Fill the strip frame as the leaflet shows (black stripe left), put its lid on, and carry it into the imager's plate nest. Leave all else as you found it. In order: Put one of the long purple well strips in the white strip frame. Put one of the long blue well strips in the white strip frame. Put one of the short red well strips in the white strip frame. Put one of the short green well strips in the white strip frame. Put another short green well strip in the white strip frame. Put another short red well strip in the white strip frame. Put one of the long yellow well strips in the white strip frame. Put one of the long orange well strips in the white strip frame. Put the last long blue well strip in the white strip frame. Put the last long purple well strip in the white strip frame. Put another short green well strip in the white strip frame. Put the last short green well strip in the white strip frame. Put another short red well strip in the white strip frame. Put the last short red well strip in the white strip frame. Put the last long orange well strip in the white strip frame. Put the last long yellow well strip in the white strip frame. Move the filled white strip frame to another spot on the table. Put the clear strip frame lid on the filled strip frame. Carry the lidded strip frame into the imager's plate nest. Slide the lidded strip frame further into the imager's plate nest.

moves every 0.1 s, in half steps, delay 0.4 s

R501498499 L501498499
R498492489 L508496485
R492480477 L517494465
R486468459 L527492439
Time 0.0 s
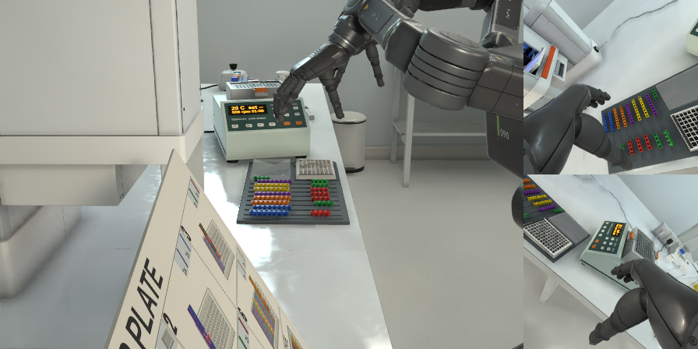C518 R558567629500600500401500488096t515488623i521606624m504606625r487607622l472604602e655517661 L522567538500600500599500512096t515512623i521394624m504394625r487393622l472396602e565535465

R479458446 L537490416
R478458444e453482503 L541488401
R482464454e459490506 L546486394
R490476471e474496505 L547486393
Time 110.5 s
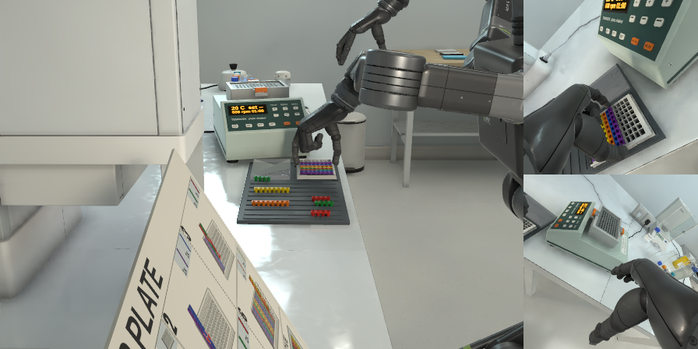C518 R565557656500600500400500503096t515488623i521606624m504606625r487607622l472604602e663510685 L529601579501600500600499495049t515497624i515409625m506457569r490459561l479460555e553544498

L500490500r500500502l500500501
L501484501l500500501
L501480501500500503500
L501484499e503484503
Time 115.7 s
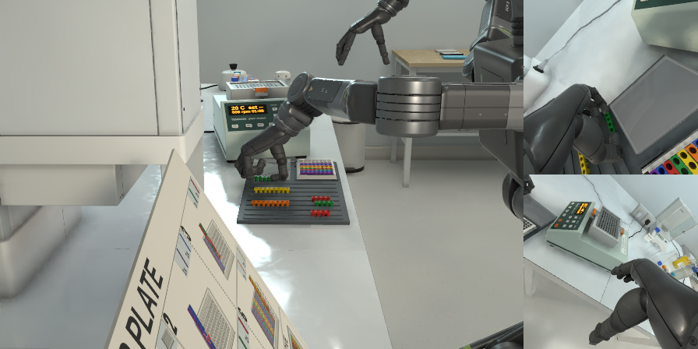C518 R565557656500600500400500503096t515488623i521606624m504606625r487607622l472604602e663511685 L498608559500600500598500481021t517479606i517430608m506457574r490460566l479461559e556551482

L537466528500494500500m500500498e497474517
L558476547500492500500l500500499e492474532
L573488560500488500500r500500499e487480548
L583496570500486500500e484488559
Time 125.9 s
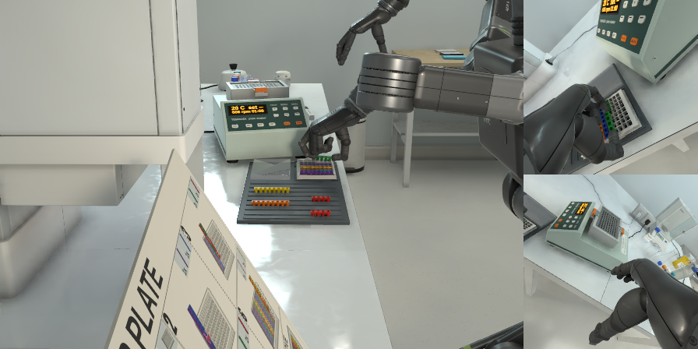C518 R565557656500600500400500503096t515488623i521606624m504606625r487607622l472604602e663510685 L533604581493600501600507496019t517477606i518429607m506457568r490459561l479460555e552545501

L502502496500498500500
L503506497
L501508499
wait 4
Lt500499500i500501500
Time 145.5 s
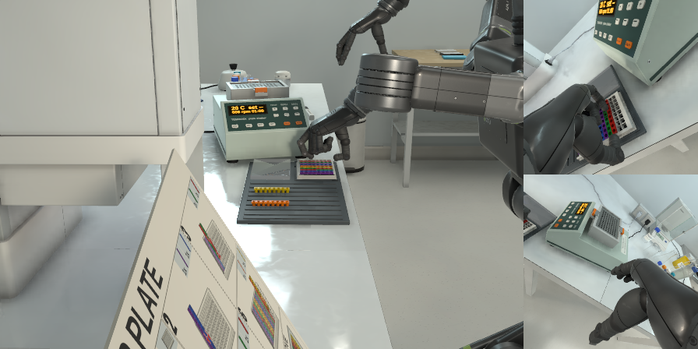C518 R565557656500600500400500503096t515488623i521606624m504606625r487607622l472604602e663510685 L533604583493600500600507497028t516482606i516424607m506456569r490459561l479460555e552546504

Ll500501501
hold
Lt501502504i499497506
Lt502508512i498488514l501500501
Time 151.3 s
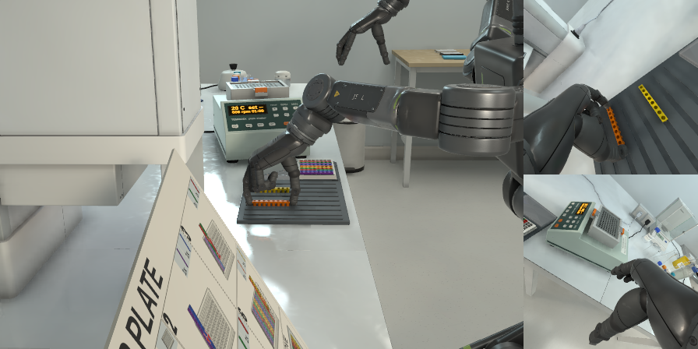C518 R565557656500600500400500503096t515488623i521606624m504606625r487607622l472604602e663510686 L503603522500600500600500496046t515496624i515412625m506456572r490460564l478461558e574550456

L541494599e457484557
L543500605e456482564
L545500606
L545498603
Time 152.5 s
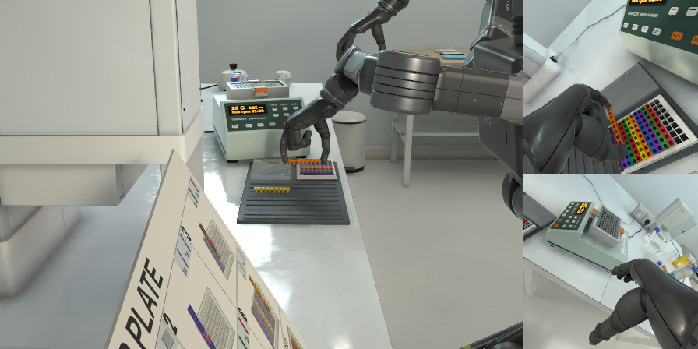C518 R565557657500600500400500503096t515488623i521606624m504606625r487607622l472604602e663510685 L522597570500600500600500496046t514495624i515412625m506456568r490459561l479460555e556543487

L508512512e498500516
hold
hold
hold
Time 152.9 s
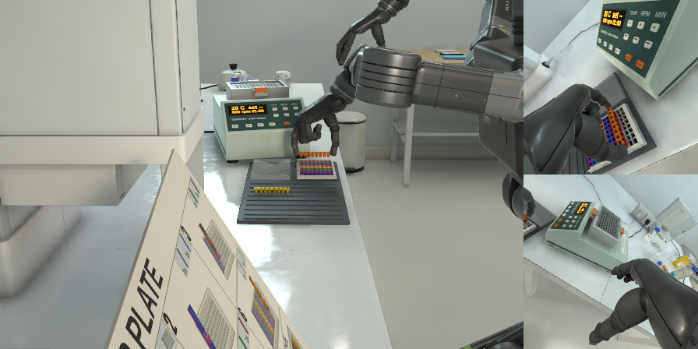C518 R565557657500600500400500503096t515488623i521606624m504606625r487607622l472604602e663510685 L529598585500600500600500496046t514495624i515412625m506456568r490459561l479460555e552544503

hold
L499502499
L499504499
L499508499
L500508497
hold
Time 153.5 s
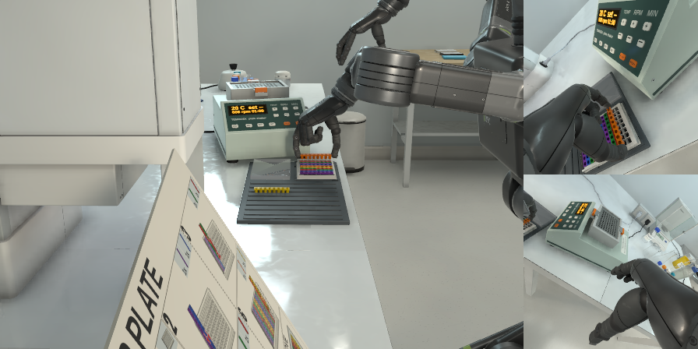C518 R565557656500600500400500503096t515488623i521606624m504606625r487607622l472604602e663510685 L529599586500600500600500496046t514495624i515412625m506456568r490459561l479460555e552544505

L501502499
hold
hold
hold
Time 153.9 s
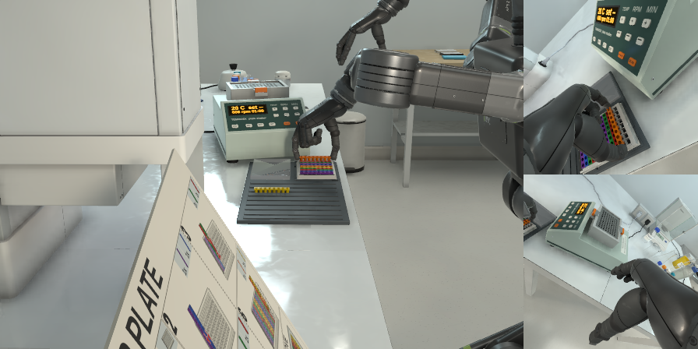C518 R565557656500600500400500503096t515488623i521606624m504606625r487607622l472604602e663510685 L529601586500600500600500496046t514495624i515412625m506456568r490459561l479460555e552544505

Lt500497500i500503500
Lt501500500i501500500
Lt500501500i500499500
Lt500502500i500498500
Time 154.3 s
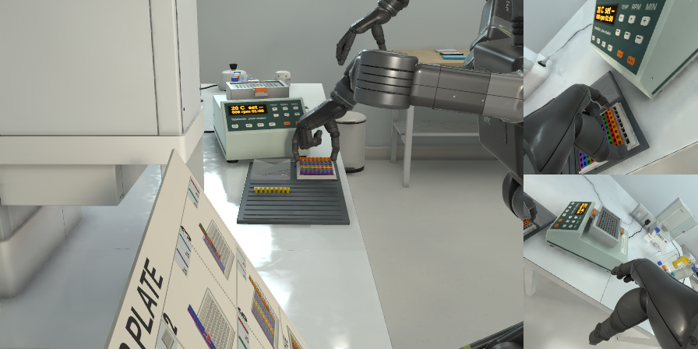C518 R565557656500600500400500503096t515488623i521606624m504606625r487607622l472604602e663510685 L529602586500600500600500496046t514495624i515412625m506456568r490459561l479460555e552545505

Lt500502500i500498500
Lt500503500i500497500
Lt500504500i500495500m500500502r500500502l500500502
Li500496500m500500504
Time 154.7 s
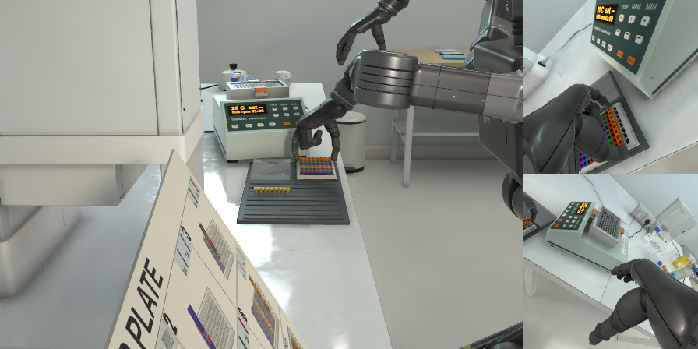C518 R565557656500600500400500503096t515488623i521606624m504606625r487607622l472604602e663510685 L529602586500600500600500496048t515496624i515411625m506456568r490459561l479460555e552545505

Lm500500505r500500503
Ll500500502
L501494499m500500502r500500502
L501486499r500500502
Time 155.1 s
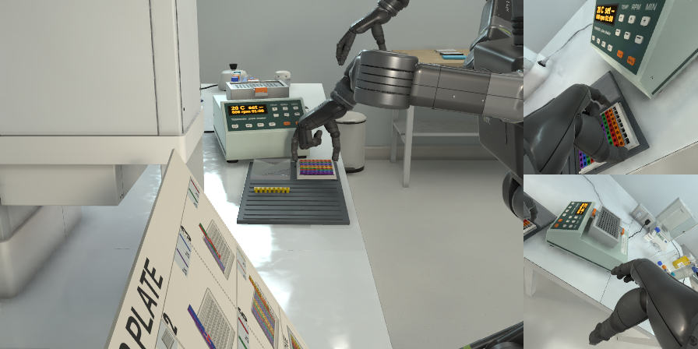C518 R565557656500600500400500503096t515488623i521606624m504606625r487607622l472604602e663510685 L529602586500600500600500496053t515500624i515407625m506456569r490459562l479460556e552545505

L497480491l500501501
L488478476
L475484450
L460490425l501501501
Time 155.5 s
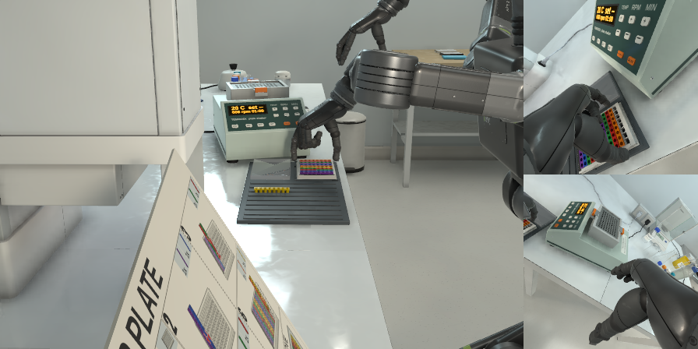C518 R565557656500600500400500503096t515488623i521606624m504606625r487607622l472604602e663510685 L529601586500600500600500496055t515501624i515406625m506456574r490459564l478460558e552545505

L449496408e517502416
L445500398e524500409
L442500395
L443500392
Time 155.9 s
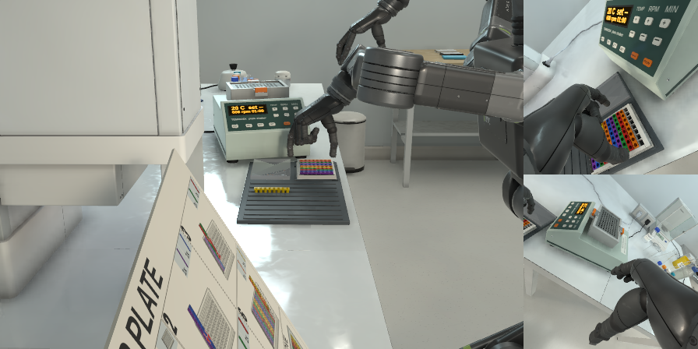C518 R565557657500600500400500503096t515488623i521606624m504606625r487607622l472604602e663510685 L525598580500600500600500496055t515501624i515406625m506456574r490459566l478461559e552543501

L444500396
L448498404500502500500
L459502424
L469508441e521504464
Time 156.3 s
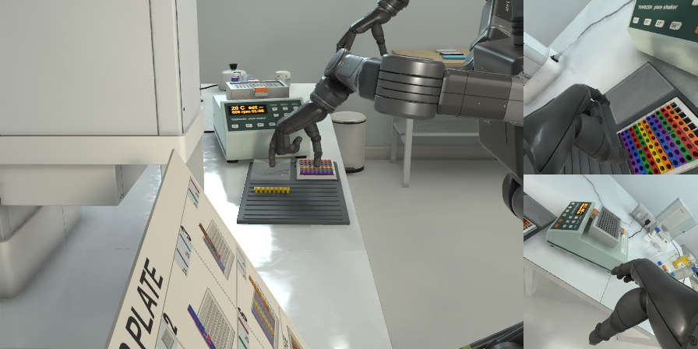C518 R565557656500600500400500503096t515488623i521606624m504606625r487607622l472604602e663510685 L514598561500600500600500496055t515501624i515406625m506456574r490459566l479461560e557544484

L483510464
L492504483
hold
L501498499
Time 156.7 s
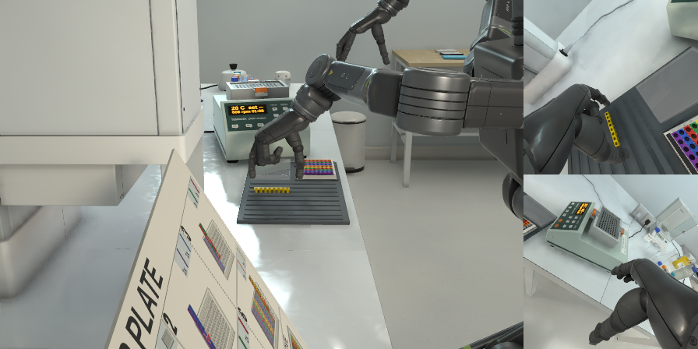C518 R565557656500600500400500503096t515488623i521606624m504606625r487607622l472604602e663510685 L505599544500600500600500495055t515501624i515406625m506456574r490459566l479461560e563547471

hold
hold
hold
L501514499
L504528499
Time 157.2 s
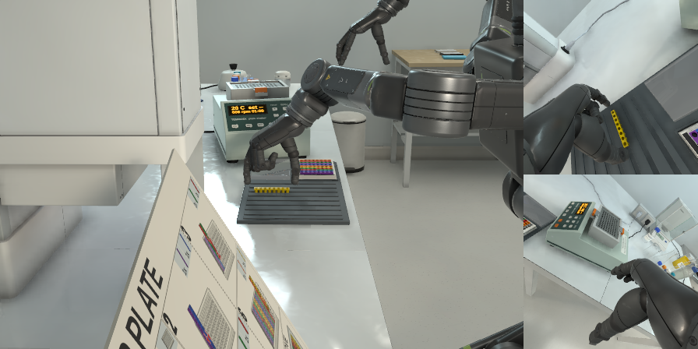C518 R565557656500600500400500503096t515488623i521606624m504606625r487607622l472604602e663510685 L503600541500600500600500495055t515501624i515406625m506456574r490459566l479461560e564547468

L504526499
hold
L500498497500498500500
hold
L501498499
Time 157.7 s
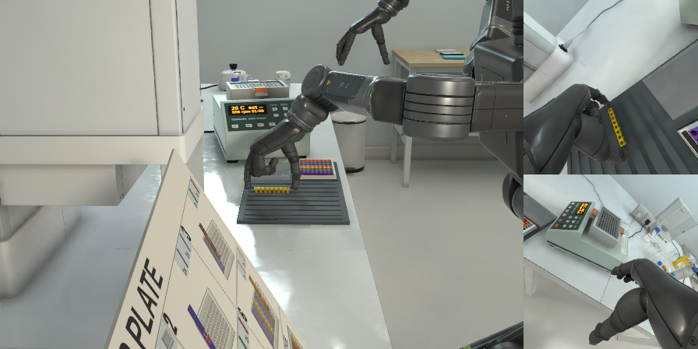C518 R565557656500600500400500503096t515488623i521606624m504606625r487607622l472604602e663510685 L504603541500600500600500495055t515501624i515406625m506456574r490459566l479461560e564549468

Lt500493500i500506500
hold
Lt500493500i500506500
Lt500495500i500506500
Lt500495501l500500499
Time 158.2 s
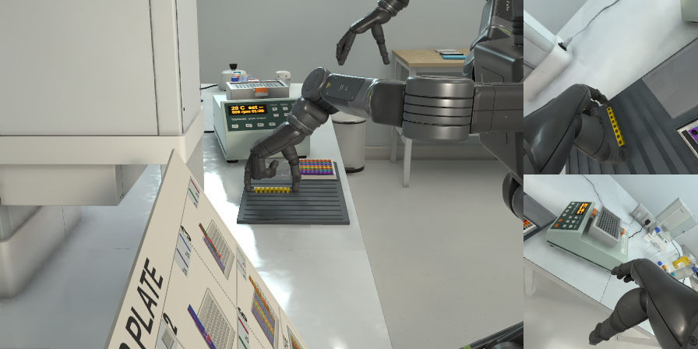C518 R565557656500600500400500503096t515488623i521606624m504606625r487607622l472604602e663510685 L504604541500600500600500496055t515501624i515406625m506456574r490459566l479461560e564549468

Lm500500497r500500498l500499498
L501492499t501494500i501506500r500500497l500500497
L501480499m500500497
L505468509m500500497r500500497l500500498
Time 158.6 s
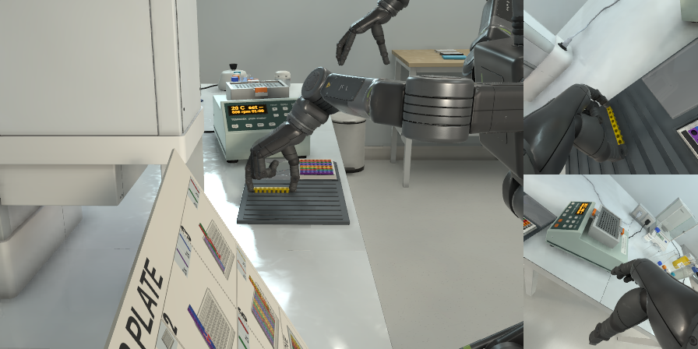C518 R565557656500600500400500503096t515488623i521606624m504606625r487607622l472604602e663510685 L504604541500600500600500496046t515495624i515411625m506456574r490459566l479461560e564549468

L516462526
L530470552
L542482573e476480547
L548494586
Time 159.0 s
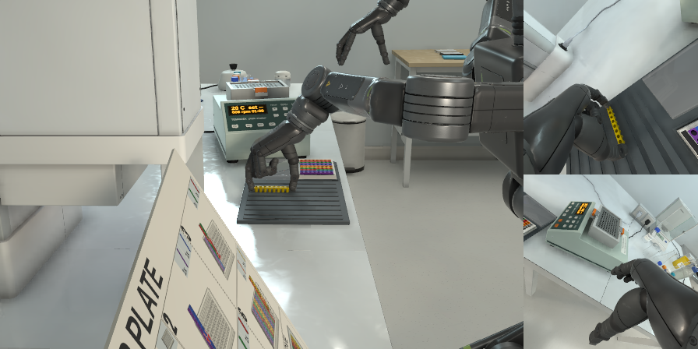C518 R565557656500600500400500503096t515488623i521606624m504606625r487607622l472604602e663510685 L504602541500600500600500496046t515494624i515412625m506456571r490459563l479461557e564549468

L551498592
L551498592
L552500591e473490580
L552500591500502500500e478488584
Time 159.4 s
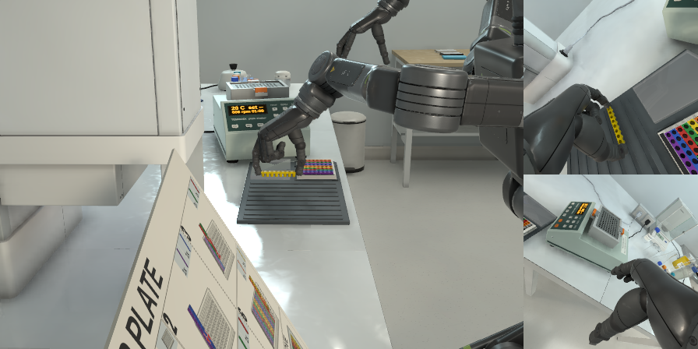C518 R565557656500600500400500503096t515488623i521606624m504606625r487607622l472604602e663510685 L508597549500600500600500496046t515494624i515412625m506456569r490459561l479461556e561546474

L552498591e480492587
L548500584e485496583
L540502572e489498573
L528504550
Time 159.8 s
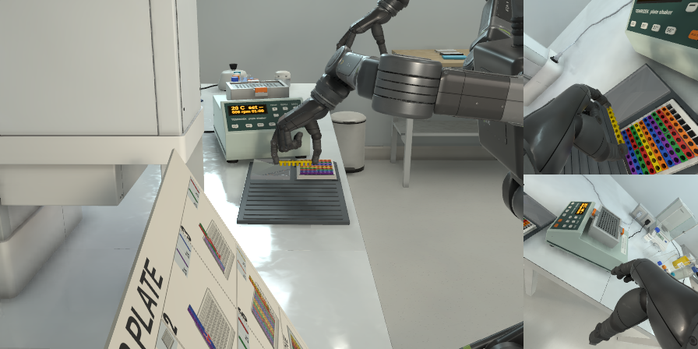C518 R565557657500600500400500503096t515488623i521606624m504606625r487607622l472604602e663511685 L518597568500600500600500496046t515494624i515412625m506456569r490459561l479461556e555544488

L518510527
L508512509
hold
hold
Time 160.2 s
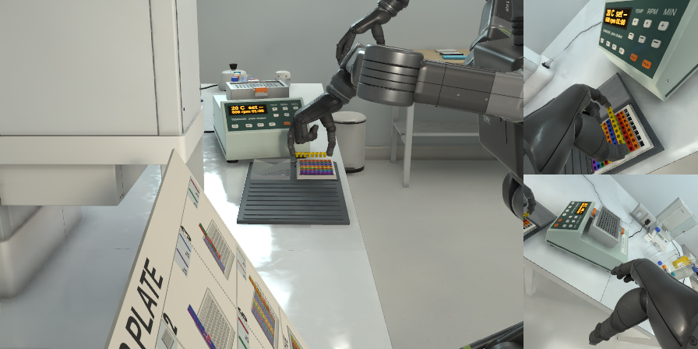C518 R565557657500600500400500503096t515488623i521606624m504606625r487607622l472604602e663510685 L527597584500600499600500495046t515494624i515412625m506456569r490459561l479461556e552542503

L501498499
hold
hold
L501500499
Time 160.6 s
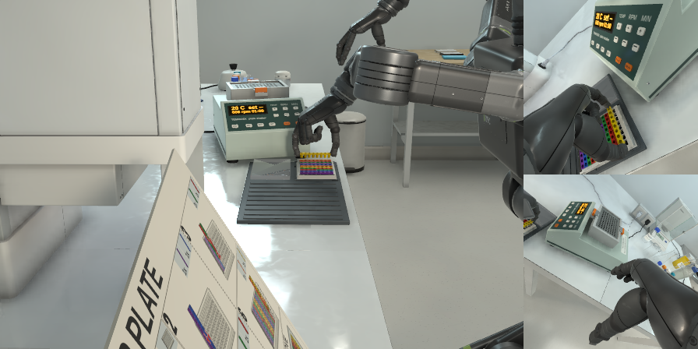C518 R565557656500600500400500503096t515488623i521606624m504606625r487607622l472604602e662510685 L529599588500600500600500495046t515494624i515412625m506456569r490459561l479461556e552544507

L501504499500498500500
L501508499
L500508497
L500506497
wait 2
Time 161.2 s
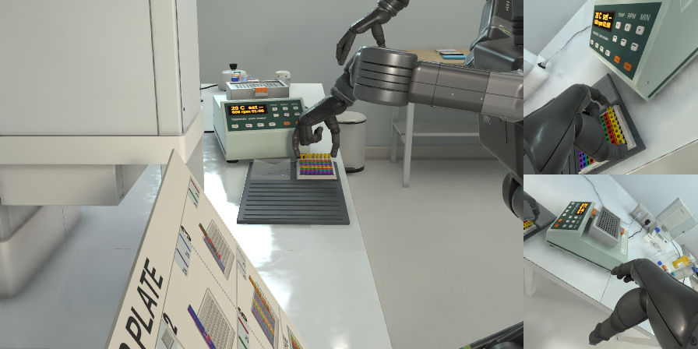C518 R565557656500600500400500503096t515488623i521606624m504606625r487607622l472604602e663510685 L529600588500600500600500496046t515494624i515412625m506456569r490459561l479461556e552544507

hold
Lt499495500i500504500l500499499
Lt500498500i500501500l500499500
Lt500501500i500499500l500500501
Lt500502500i500499500l500501501
Lt500502500i500498500l500501500
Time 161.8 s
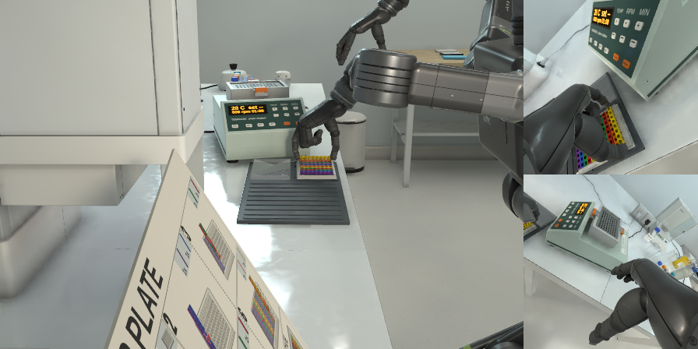C518 R565557656500600500400500503096t515488623i521606624m504606625r487607622l472604602e663510685 L529601588500600500600500496046t515494624i515412625m506456569r490459561l479461556e552545508

Lt500503500i500498500
Lt500505500i500495500m500500501r500500501l501500500
Lt500504500m500500503r500500502l501500502
L501498499i500498500m500500504
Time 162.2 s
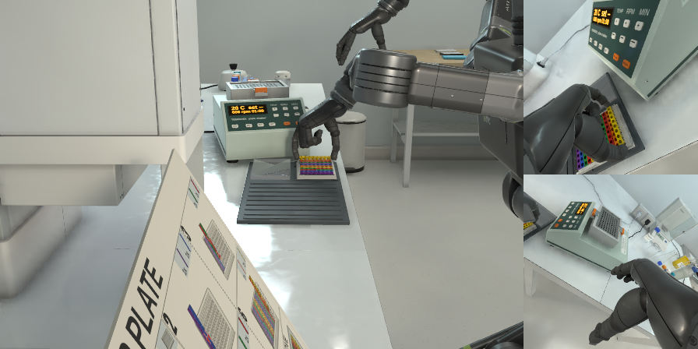C518 R565557656500600500400500503096t515488623i521606624m504606625r487607622l472604602e663510685 L529601588500600500600500496048t515496624i515410625m506456569r490459561l478461556e552545508

Lm500500504r500500502
L501496499r500500502l500500502
L501490499
L501484501m500500501r499500502
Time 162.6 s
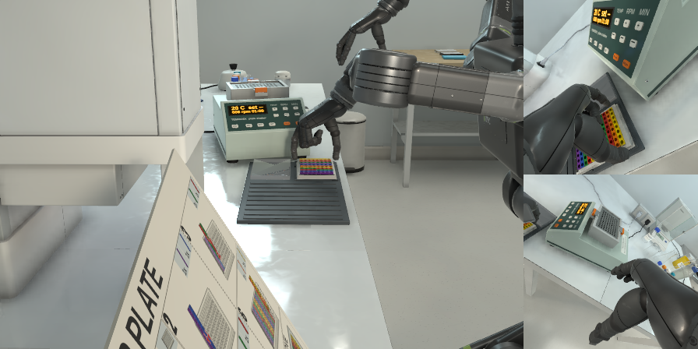C518 R565557656500600500400500503096t515488623i521606624m504606625r487607622l472604602e663510685 L529601588500600500600500496054t515500624i515406625m506456571r491459562l479461557e552545508

L501480501
L501482499
Lr500500501
hold
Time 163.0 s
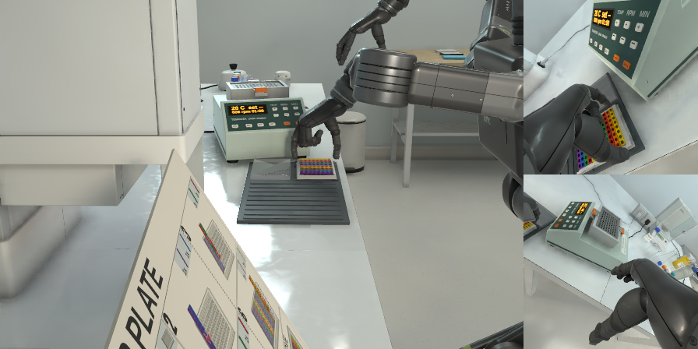C518 R565557656500600500400500503096t515488623i521606624m504606625r487607622l472604602e663510685 L529601588500600500600500496055t515500624i515406625m506456574r490459565l479461559e552544508

L501498499
hold
hold
L502500484t500503500i500497500
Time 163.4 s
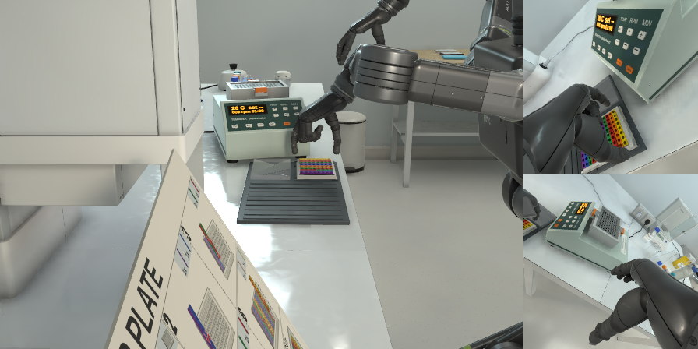C518 R565557656500600500400500503096t515488623i521606624m504606625r487607622l472604602e663510685 L529598588500600500600500496055t515500624i515406625m506456574r490460566l479461559e552543508

L501502469
L500504450t500503500
L499504443e507496446
L500504448
L500502459i500500501
L501500477500502500500
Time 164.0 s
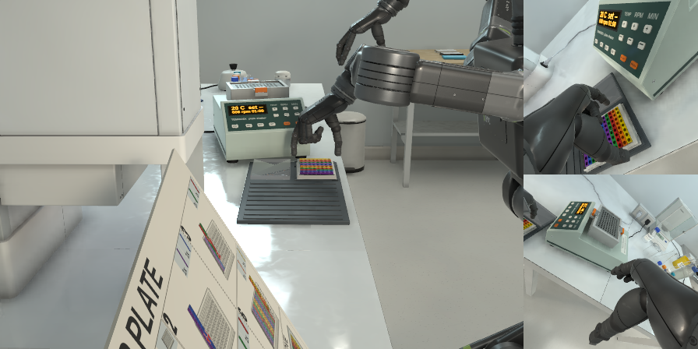C518 R565557657500600500400500503096t515488623i521606624m504606625r487607622l472604602e663510685 L529599585500600500600500496059t515503624i515403625m506456574r490460566l479461559e552543505

hold
hold
hold
L501516499
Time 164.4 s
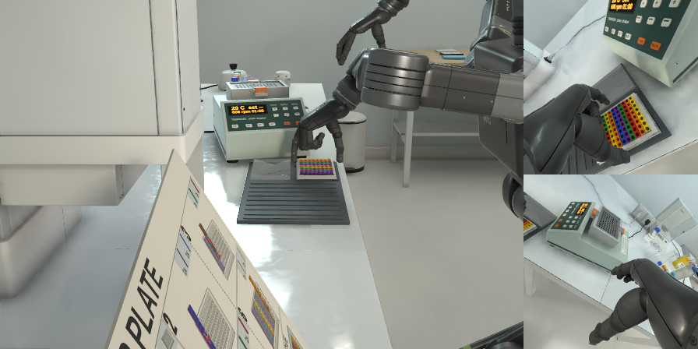C518 R565557656500600500400500503096t515488623i521606624m504606625r487607622l472604602e663510685 L529600576500600500600500496060t515504624i515402625m506456574r490460566l479461559e553543496

L501528499
L503528497
hold
hold
hold
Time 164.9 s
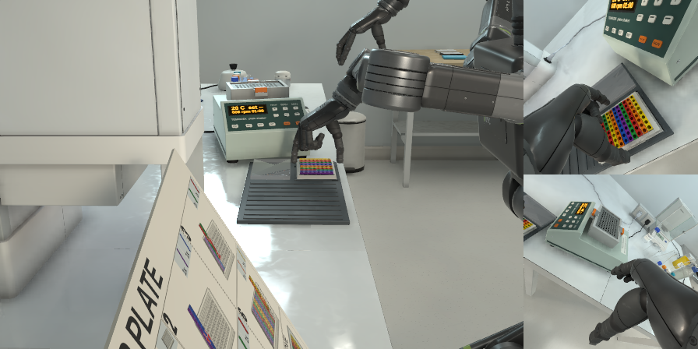C518 R565557657500600500400500503096t515488623i521606624m504606625r487607622l472604602e663510685 L529600576500600500600500495060t515504624i515403626m506456574r490460566l479461559e554544495

Lt500495501i500501500
Lt500493501i500504500
Lt500494500
Li500498500
Lt500501500i500501500
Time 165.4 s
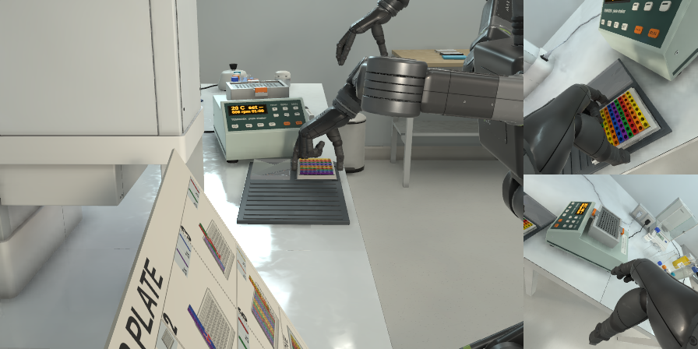C518 R565557656500600500400500503096t515488623i521606624m504606625r487607622l472604602e663510685 L529604576500600500600500495060t515504624i515403626m506456574r490460566l479461559e553546495

Lt500496501i500506501m500500499r500500499l500500499
L501496499t500492501i500511501m500500497r500500497l501500497
L499488499
L497478497m500500497r500500497
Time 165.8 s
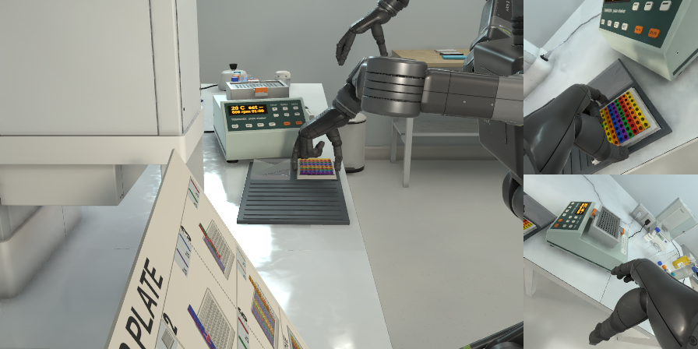C518 R565557656500600500400500503096t515488623i521606624m504606625r487607622l472604602e663510685 L529604576500600500600500495054t515499624i515404626m506456574r490460566l479461559e553546495

L490468490m500500497r500500497l501500498
L482466478m500500497l500500498
L467474457m500500497r500500497l500500498
L455488438m500500497r500500497l500500498e517494445
